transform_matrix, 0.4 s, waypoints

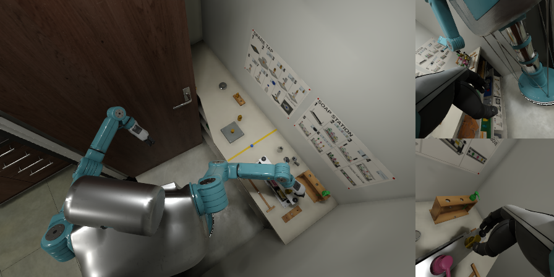R -25 -646 1035, -2 -2 -100, -75 -66 3, 36, tips 15 21 124, 24 72 125, 7 72 126. L 432 4 1070, -2 -2 -100, 71 71 -3, 45, tips 16 -17 125, 24 -76 126, 6 -77 126. Base. Camera -44 -221 2169, 34 -8 -94, -28 -96 -2
right matrix: 0.662 -0.749 -0.024 -0.025 -0.749 -0.662 -0.019 -0.646 -0.002 0.030 -1.000 1.035; gripper: 0.036; thumb: 0.015 0.021 0.124; index: 0.024 0.072 0.125; middle: 0.007 0.072 0.126
left matrix: -0.706 0.708 -0.025 0.432 0.708 0.706 -0.023 0.004 0.001 -0.034 -0.999 1.070; gripper: 0.045; thumb: 0.016 -0.017 0.125; index: 0.024 -0.076 0.126; middle: 0.006 -0.077 0.126
base: 0.000 0.000 0.000

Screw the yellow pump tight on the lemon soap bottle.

right matrix: 0.998 0.058 0.004 -0.026 0.058 -0.998 -0.030 -0.646 0.002 0.030 -1.000 1.035
left matrix: -0.706 0.708 -0.024 0.431 0.708 0.706 -0.023 0.004 0.001 -0.034 -0.999 1.070; gripper: 0.044; thumb: 0.015 -0.017 0.125
